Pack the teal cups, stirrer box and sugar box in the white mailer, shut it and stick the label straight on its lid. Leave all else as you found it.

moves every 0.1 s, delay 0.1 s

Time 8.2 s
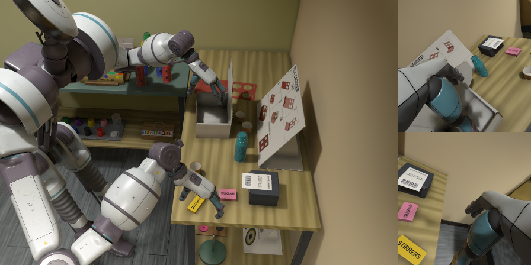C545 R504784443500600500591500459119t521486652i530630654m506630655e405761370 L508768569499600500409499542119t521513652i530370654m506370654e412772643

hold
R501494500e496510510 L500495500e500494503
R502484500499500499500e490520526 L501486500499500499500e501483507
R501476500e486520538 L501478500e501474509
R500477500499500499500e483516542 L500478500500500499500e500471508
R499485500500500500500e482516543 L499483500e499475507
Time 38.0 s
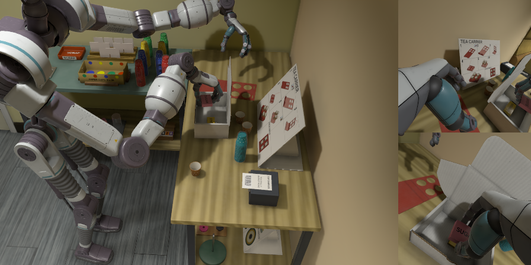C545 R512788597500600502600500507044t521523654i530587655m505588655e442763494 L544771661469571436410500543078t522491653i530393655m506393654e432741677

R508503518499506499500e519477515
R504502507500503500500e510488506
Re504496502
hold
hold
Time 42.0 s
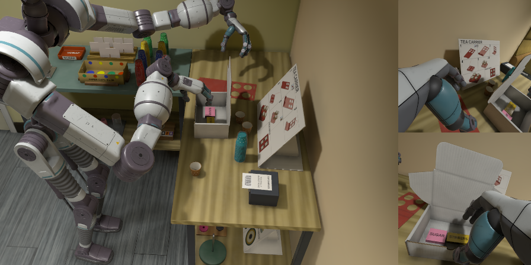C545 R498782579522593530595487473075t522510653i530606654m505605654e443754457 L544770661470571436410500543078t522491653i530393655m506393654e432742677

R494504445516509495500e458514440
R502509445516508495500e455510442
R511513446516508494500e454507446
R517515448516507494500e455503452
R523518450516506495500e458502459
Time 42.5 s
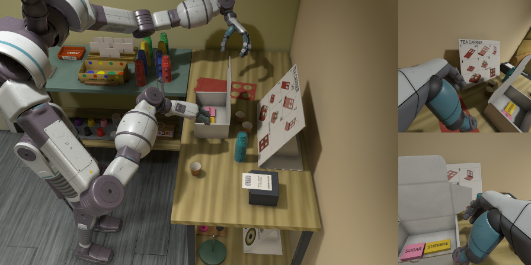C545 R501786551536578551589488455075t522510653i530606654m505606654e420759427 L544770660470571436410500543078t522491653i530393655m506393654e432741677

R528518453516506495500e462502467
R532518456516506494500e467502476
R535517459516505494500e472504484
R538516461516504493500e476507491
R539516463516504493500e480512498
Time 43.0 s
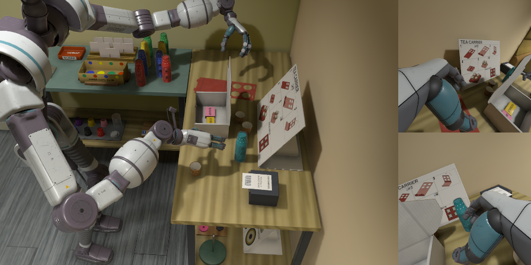C545 R520794529548556567583495445075t522510653i530606654m505606654e404760415 L544771661470571436410500543078t522491653i530393655m506393654e432741677

R538512467516504493500e483516505
R533509473515504494500e486519511
R524505482511503495500e488519514
R515504489506502496500e490517513
R507502495e493511510
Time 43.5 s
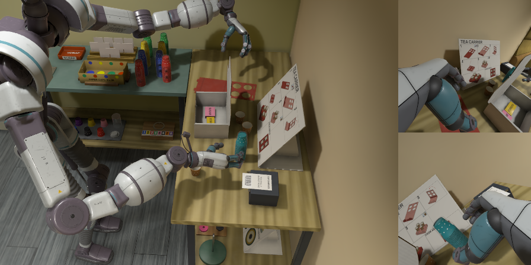C545 R535796517556535575580500441075t522510653i530606654m505606654e397768419 L544770660470571436410500543078t522491653i530393655m506393654e432742678

R502501499501501499500e497505505
Re499502502
hold
hold
hold
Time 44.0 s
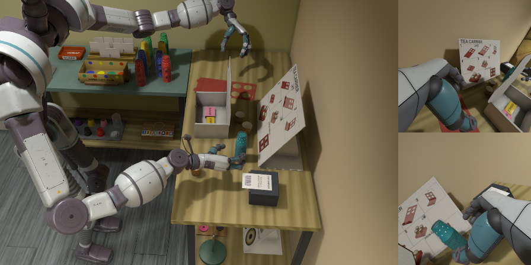C545 R536797517557534575580500440075t522510653i530606654m505606654e396769420 L544770660469571436410500543078t522491653i530393655m506393654e432742677

hold
R500500501
hold
R500499500
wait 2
R504502504
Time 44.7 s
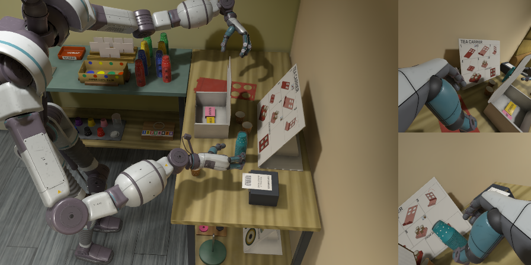C545 R536796517557534575580500440075t522510653i530606654m505606654e396769420 L544770661469571436410500543078t522491653i530393655m506393654e432742677

R508505509
R513508516
R516510520
R516509520
R513508516e513504517
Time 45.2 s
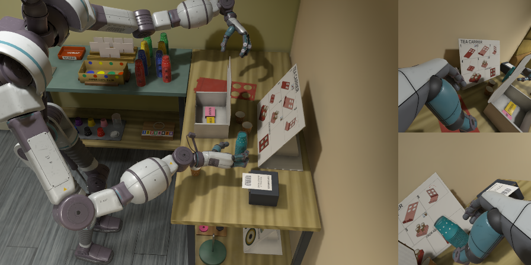C545 R541799523556534575580500440075t522510653i530606654m505606654e401772427 L544770660469571436410500543078t522491653i530393655m506393654e432742678

R509506512
R507504509
R503503506
hold
R500500500
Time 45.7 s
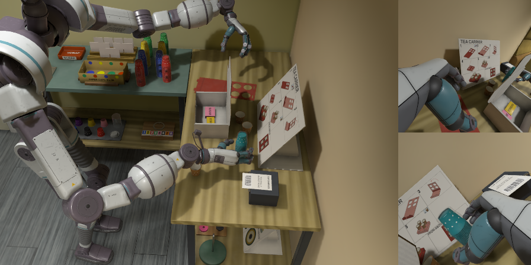C545 R546802529557534575580500440075t522510653i530606654m505606654e405774434 L544771660469571436410500543078t522491653i530393655m506393654e432741677

hold
hold
hold
R500501500
hold
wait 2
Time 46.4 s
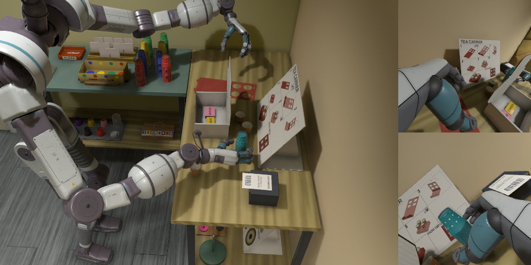C545 R546803529557534575580500440075t522510653i530606654m505606654e405774434 L544770661469571436410500543078t522491653i530393655m506393654e432741677

Rt500506500i500496500m500497500
Rt500508500i500494500m500495500
hold
Rt500505500i500495500m500495500
Rt500504500i500495500m500495500
Ri500495500m500495500
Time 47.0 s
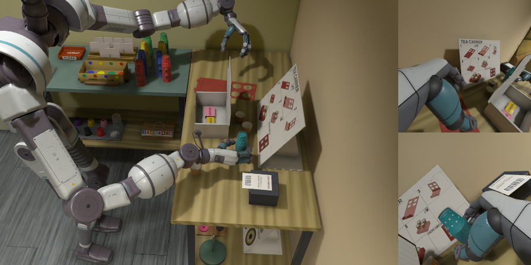C545 R546803529557534575580500440059t522519653i530598654m505599654e405774434 L544770661469571436410500543078t522491653i530393655m506393654e432741677

Rt500503500i500495500m500495500
Rt500503500i500495500m500495500
Rt500503500i500495500m500495500
Rt500504500i500495500m500495500
Ri500495500m500495500
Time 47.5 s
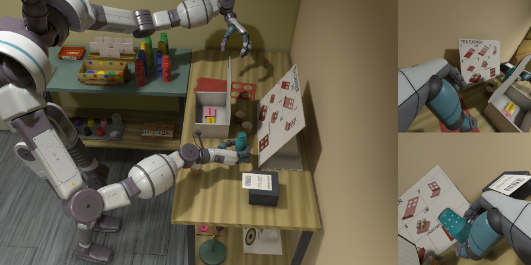C545 R546803529557534575580500440048t522522653i530591654m506592654e405774434 L544770661469571436410500543078t522491653i530393655m506393654e432741677

Rt500499500i499500500m500495500
Rt499500500i500499500m501500500
Rt500504500i500498500
Rt500509499i500495499m500500499
Rt501510499i500494499m500497499
hold
